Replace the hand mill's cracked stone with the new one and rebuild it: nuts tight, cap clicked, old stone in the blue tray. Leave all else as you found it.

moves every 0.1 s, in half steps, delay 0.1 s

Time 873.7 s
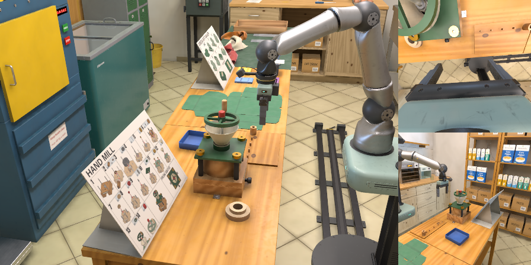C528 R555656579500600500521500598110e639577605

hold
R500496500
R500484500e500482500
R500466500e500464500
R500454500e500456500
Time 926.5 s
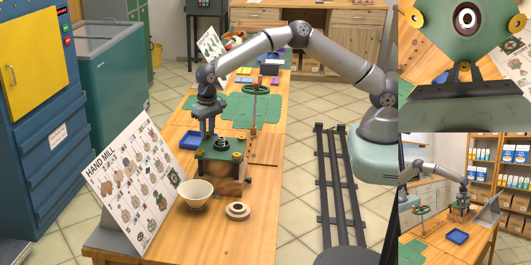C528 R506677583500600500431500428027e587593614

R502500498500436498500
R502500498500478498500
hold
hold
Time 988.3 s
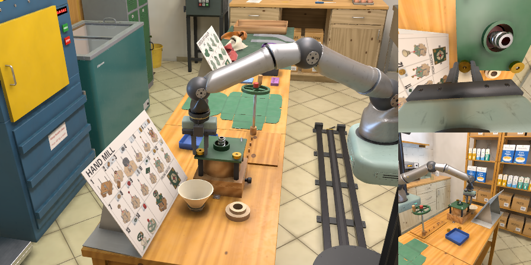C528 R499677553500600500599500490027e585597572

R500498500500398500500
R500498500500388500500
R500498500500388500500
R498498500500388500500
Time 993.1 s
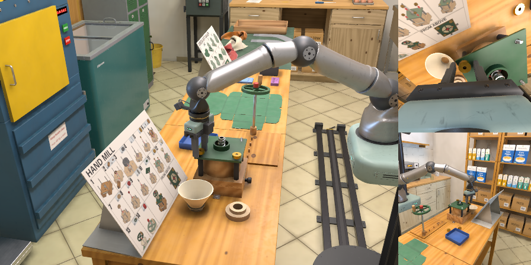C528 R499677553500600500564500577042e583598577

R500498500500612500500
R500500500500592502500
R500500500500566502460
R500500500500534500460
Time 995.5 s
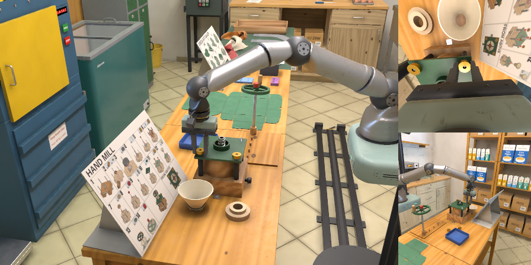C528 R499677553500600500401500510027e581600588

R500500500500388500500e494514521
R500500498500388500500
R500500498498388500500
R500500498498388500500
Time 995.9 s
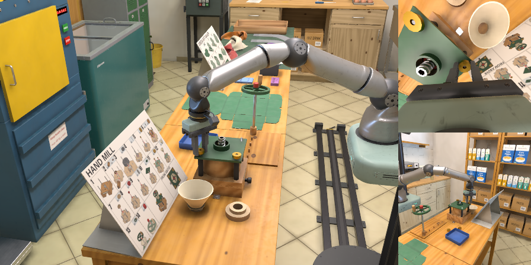C528 R499677553500600500427500431027e579603592

R500500500500396500500
R500500500500436500500
hold
R500500498500496500500
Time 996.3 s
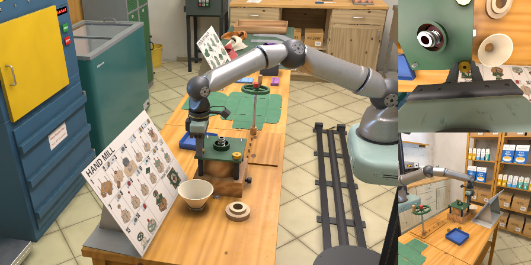C528 R499677553500600500489500401027e579605594

hold
hold
R500500500500500500515
hold
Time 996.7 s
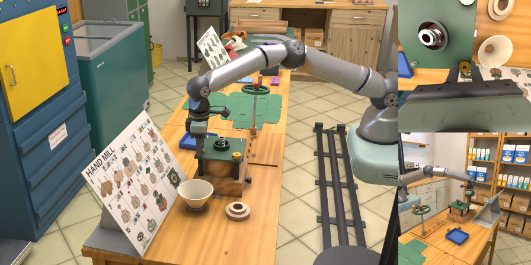C528 R499677553500600500490500400027e579605594

hold
hold
R500500500500510500500
R500500500500550500500
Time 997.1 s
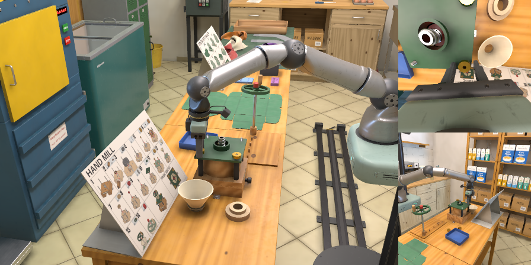C528 R499677553500600500489500401042e579605594

R500500500500594500500
R500500500500614500500
R500500500500616500500
R500500500500616500500
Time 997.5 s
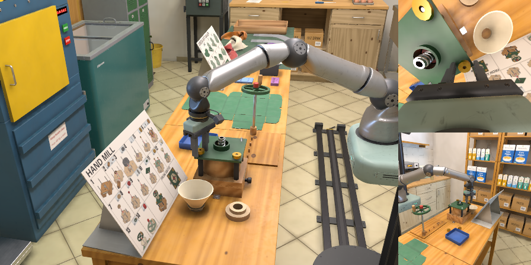C528 R499677553500600500428500431042e579603592

R500500500500618500500e503492488
R500500500500618500500
R500500502500618500500
R500500500500616500500
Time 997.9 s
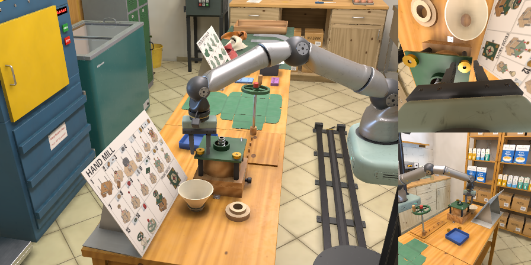C528 R499677553500600500401500514042e580601589

R500500498500616500500
R500500500500618500500
R500500500500618500500
R500500500500616500500
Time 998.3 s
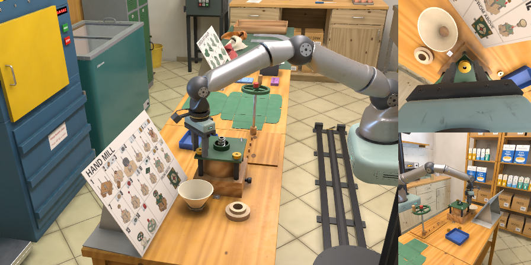C528 R499677553500600500449500586042e582599584

R500500500500616500500
R500500500500616500500
R500500500500618500500
R500500500500618500500e503500486
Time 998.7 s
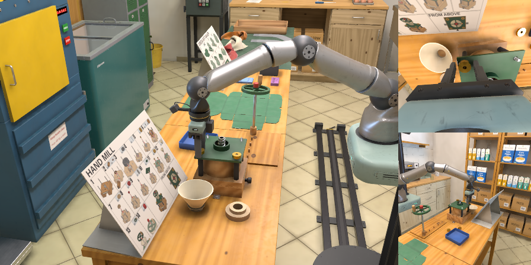C528 R499677553500600500535500594042e583597579

R500498500500616500500
R500500502500616500500
R500500498500612500500
R500500498500592500500
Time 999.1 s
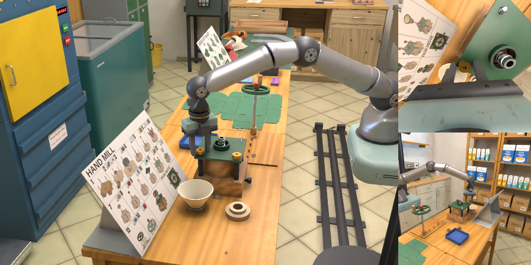C528 R499677553500600500595500531042e584597575

R500500500500566500460
R500500502500536500460
R500500500500510500472
R500500500500500500500
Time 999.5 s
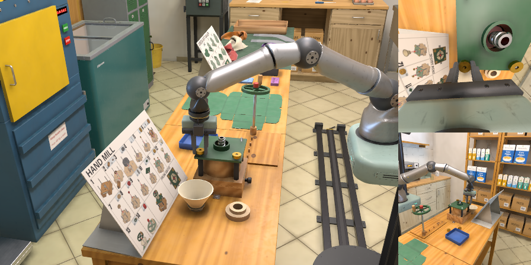C528 R499677553500600500599500490027e585597573

R500500500500492500500
R500500500500452500500
R500500500500410500500
R500500500500392500500
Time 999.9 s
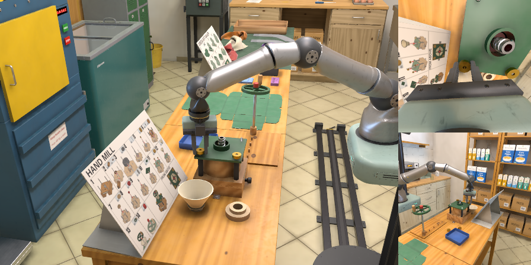C528 R499677553500600500599500515027e585597573

R500500500500388500500
R498500500500388500500
R498500500500388500500
R498500500500388500500
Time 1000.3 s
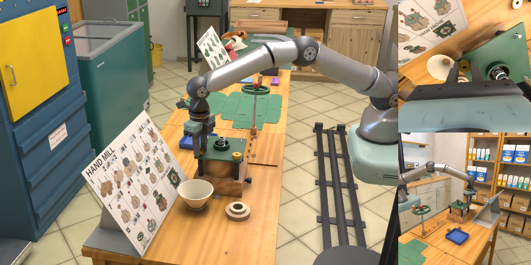C528 R499677553500600500554500584027e584597577

R498500500500388500500
R498500500500388500500
R498500500500388500500
R498500500500388500500
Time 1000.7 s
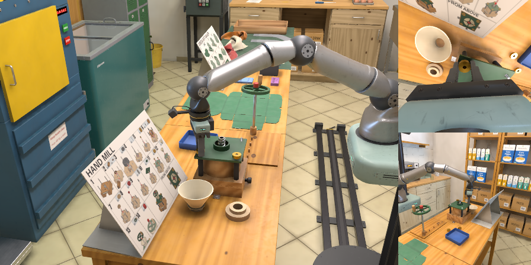C528 R499677553500600500471500596027e583598581

R498500500500390500500
R498500498500388500500e491510525
R498500498500388500500
R498500498500388500500
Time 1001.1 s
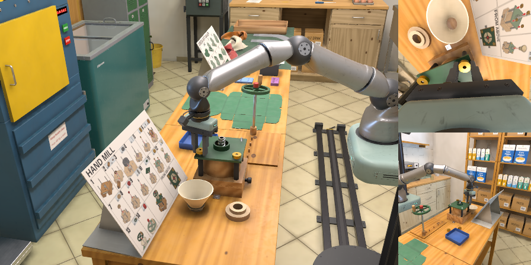C528 R499677553500600500409500541027e581599586

R500500498500388500500
R500500498500388500500
R500500498500388500500
R500500498500388500500
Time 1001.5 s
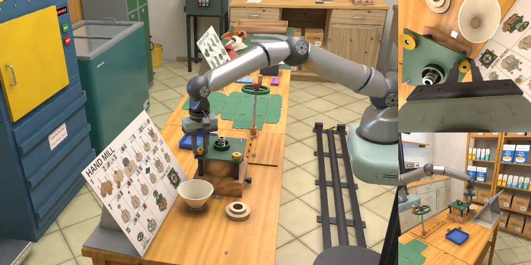C528 R499677553500600500409500458027e580601590

R500500498500388500500
R500500498500388500500
R500500498500396500500
R500500500500436500500
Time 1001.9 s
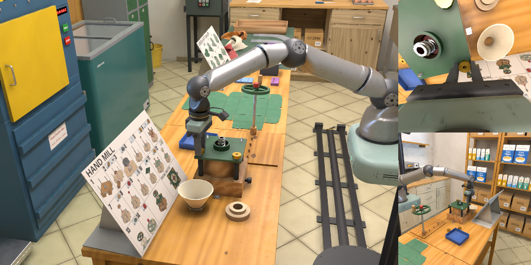C528 R499677553500600500472500404027e579604593

hold
hold
R500500498500500500500
R500500498500500500515
hold
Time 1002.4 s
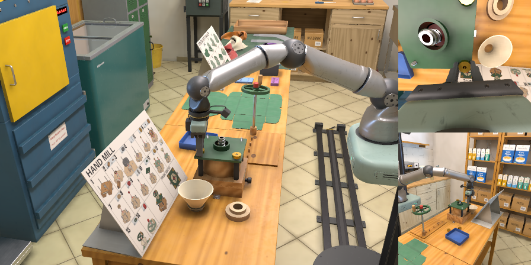C528 R499677553500600500490500401027e579604594

R500500500
hold
R500500502500508500500
R500500500500550500500
